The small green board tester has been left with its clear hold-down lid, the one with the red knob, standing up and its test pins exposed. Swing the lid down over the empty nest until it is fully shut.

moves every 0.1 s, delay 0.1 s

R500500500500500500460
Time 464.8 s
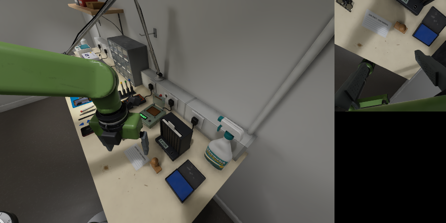C544 R468591299500600500599500489104

R501501509502501499460
R501502524506504497460
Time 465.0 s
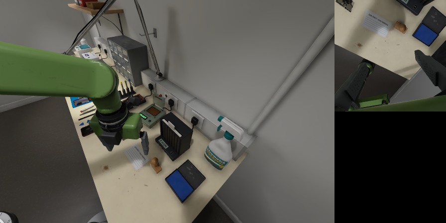C544 R468591299500600500599500489104

R503503543510506496500
R504504556514508494460
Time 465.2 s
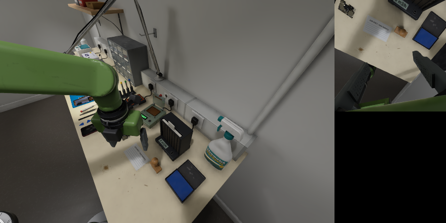C544 R468592305502600504599498485088

R505505563515509494460
R505505566516509493473
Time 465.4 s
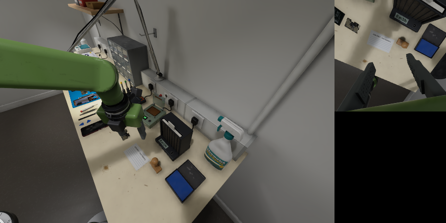C544 R469592316507599513598496480060

R506505568515509493500
R507505567516509493500
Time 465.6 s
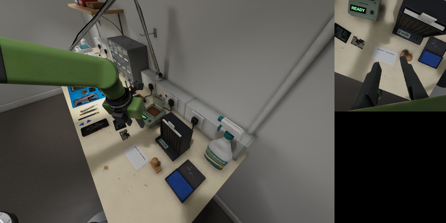C544 R470593328512597522596494474040

R507506567516509494500
R508507565516509494500
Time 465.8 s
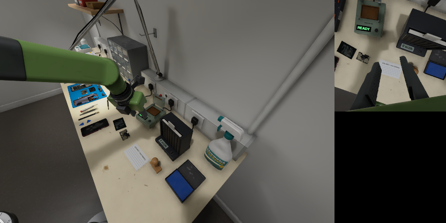C544 R472595341518594531594493467040

R509507566516509493500
R510507565516509493500
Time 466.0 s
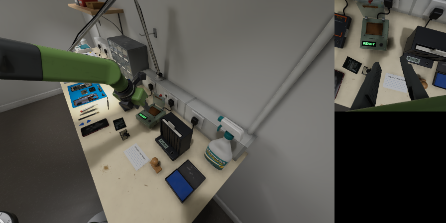C544 R473596354523589539592493461040

R511508565516509493500
R513509564516509493500
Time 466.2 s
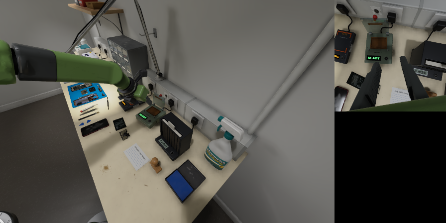C544 R475597366530584546589493455040

R515510563516509493500
R517512562516509493500
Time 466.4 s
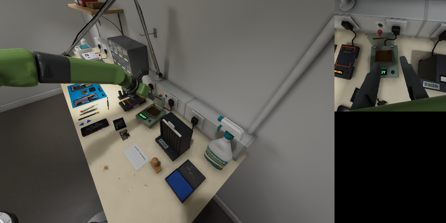C544 R478599378537577552586494449040

R518514558515509493500
R519515553515509493500
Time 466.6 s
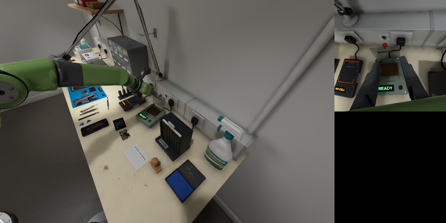C544 R481602390543570557582495443040

R520514543514508494500
R519514534511506495500
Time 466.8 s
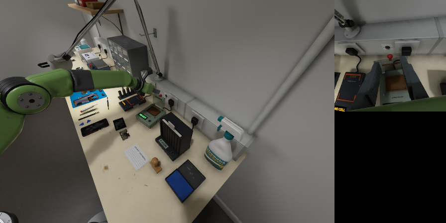C544 R485604399549563560578498438040

R514510520507504497500
R507506510
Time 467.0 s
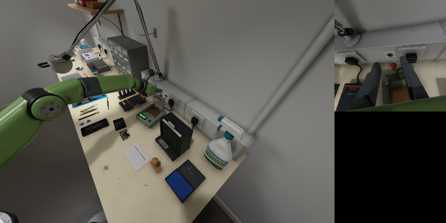C544 R488607405553557562576500435040

hold
hold
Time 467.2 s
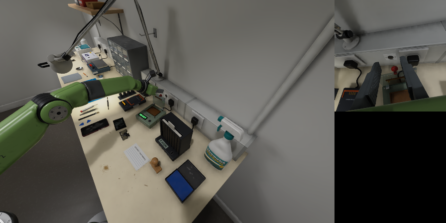C544 R489608407554556563575500434040

hold
R507505506502500498500
R512510512504500496500
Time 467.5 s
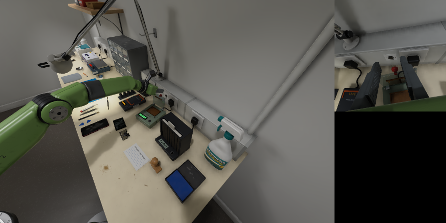C544 R489608407554556563575500434040

R511518511504500496500
R505518506
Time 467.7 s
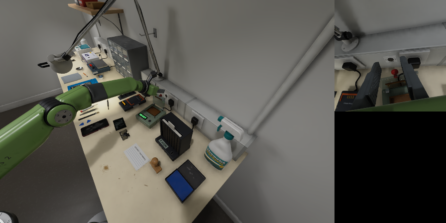C544 R491610409556553564575500434040

R498516497499500501500
R492512490496500504500
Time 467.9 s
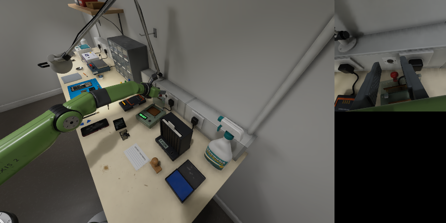C544 R492613410557551565575500434040

R485507483494500506500
R481506477492500507500
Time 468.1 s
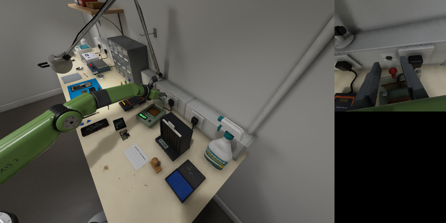C544 R491616409555554564575500434040

R477513473490500509500
R475519471488500510500
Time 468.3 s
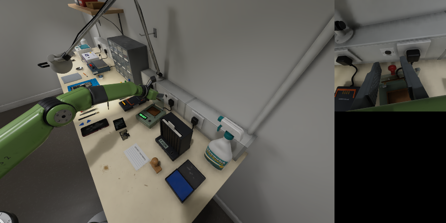C544 R488616405553558561576500435040

R477524473488500510500
R480525477489500509500
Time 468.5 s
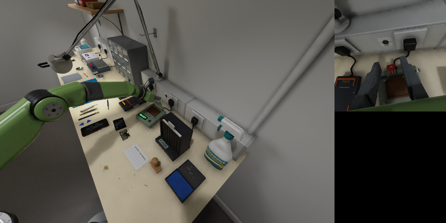C544 R483619399549566557576500434040

R485526482490500509500
R488527487490500509500
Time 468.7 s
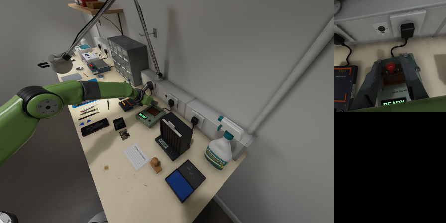C544 R479624395545573552576500434040

R492525492492500507500
R495522495494500505500
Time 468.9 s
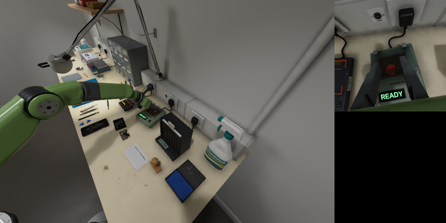C544 R477629392540579547576500434040

R498518497
R499513498
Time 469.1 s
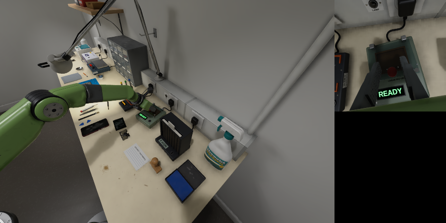C544 R476633391537582543576500435040

R500512499
R500512499
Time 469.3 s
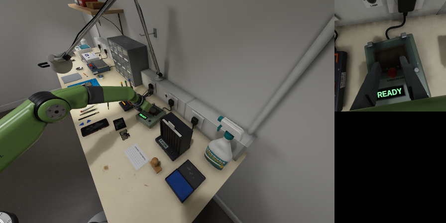C544 R476635391537582543576500435040

R500512499
hold
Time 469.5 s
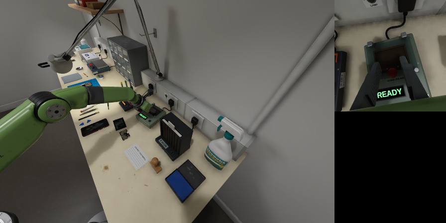C544 R476635391537582543576500435040

hold
R499498498
R498482497499500501540
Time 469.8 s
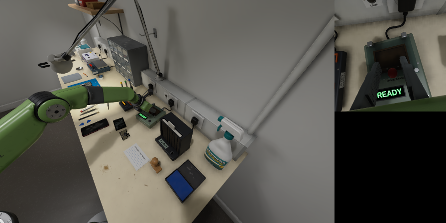C544 R476635391537582543576500435040

R494463492500500501540
R490449488500500500540
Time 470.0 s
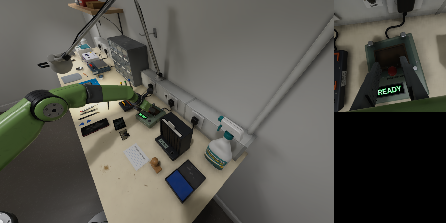C544 R475631390537583542576500435040

R485449482500500500540
R483456481500500500540
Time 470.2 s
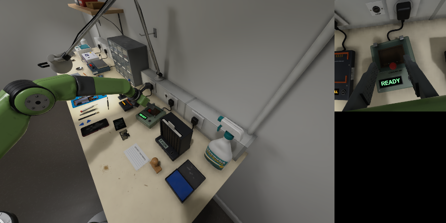C544 R473621387537583542576500435062

R485467482500500500536
R488477486
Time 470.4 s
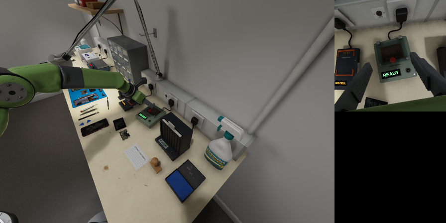C544 R469613383537583543576500435090

R494488492
hold
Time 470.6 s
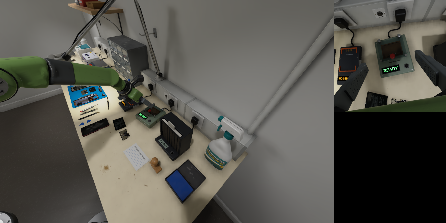C544 R467609381537583543576500435104

hold
hold
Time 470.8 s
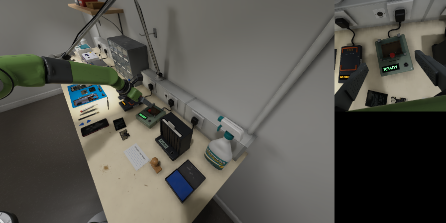C544 R467609380537583543576500435104

hold
hold
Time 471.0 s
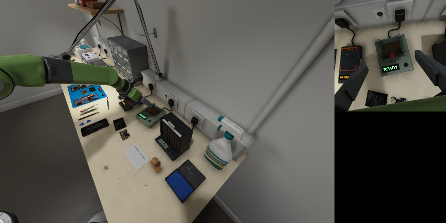C544 R467609381537583542576500435104

hold
hold
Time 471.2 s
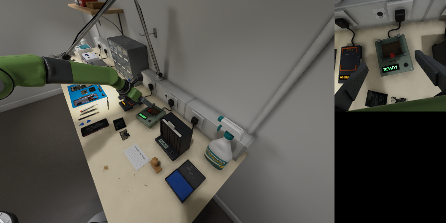C544 R467609381537583542576500435104

hold
hold
